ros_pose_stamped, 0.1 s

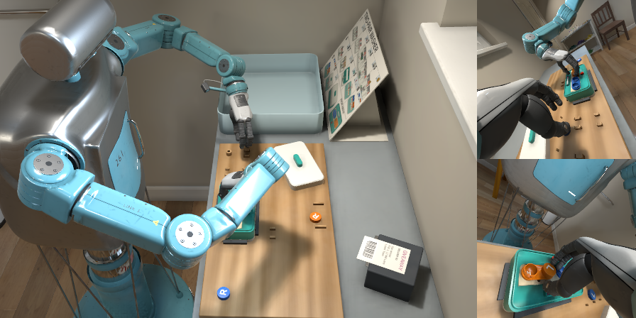R 417 -26 90, 1 0 -100, -80 59 -1, 36, tips 15 22 124, 24 72 125, 6 72 125. L 422 198 129, 0 -25 -97, -42 88 -23, 36, tips 15 -22 124, 24 -72 125, 6 -72 125. Base. Camera 513 -892 1067, -7 73 -68, 100 5 -5
right_pose: {position: {x: 0.4167, y: -0.0259, z: 0.0900}, orientation: {x: -0.450, y: 0.893, z: -0.002, w: 0.002}}
right_gripper: {position: 0.0357}
right_thumb: {thumb_x: 0.0151, thumb_y: 0.0215, thumb_z: 0.1244}
right_index: {index_x: 0.0237, index_y: 0.0720, index_z: 0.1253}
right_middle: {middle_x: 0.0064, middle_y: 0.0723, middle_z: 0.1254}
left_pose: {position: {x: 0.4215, y: 0.1977, z: 0.1287}, orientation: {x: 0.212, y: -0.969, z: 0.124, w: 0.027}}
left_gripper: {position: 0.0358}
left_thumb: {thumb_x: 0.0152, thumb_y: -0.0215, thumb_z: 0.1244}
left_index: {index_x: 0.0242, index_y: -0.0722, index_z: 0.1253}
left_middle: {middle_x: 0.0064, middle_y: -0.0724, middle_z: 0.1251}
base: {forward: 0.0000, left: 0.0000, turn_left: 0.000}

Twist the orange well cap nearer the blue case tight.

right_pose: {position: {x: 0.4130, y: -0.0263, z: 0.0981}, orientation: {x: -0.434, y: 0.900, z: -0.016, w: 0.037}}
right_gripper: {position: 0.0352}
right_thumb: {thumb_x: 0.0145, thumb_y: 0.0209, thumb_z: 0.1251}
right_index: {index_x: 0.0235, index_y: 0.0712, index_z: 0.1252}
right_middle: {middle_x: 0.0064, middle_y: 0.0724, middle_z: 0.1255}
left_pose: {position: {x: 0.4215, y: 0.1974, z: 0.1290}, orientation: {x: 0.212, y: -0.969, z: 0.124, w: 0.027}}
left_thumb: {thumb_x: 0.0153, thumb_y: -0.0213, thumb_z: 0.1244}
left_index: {index_x: 0.0234, index_y: -0.0724, index_z: 0.1251}
base: {forward: 0.0000, left: -0.0001, turn_left: 0.000}
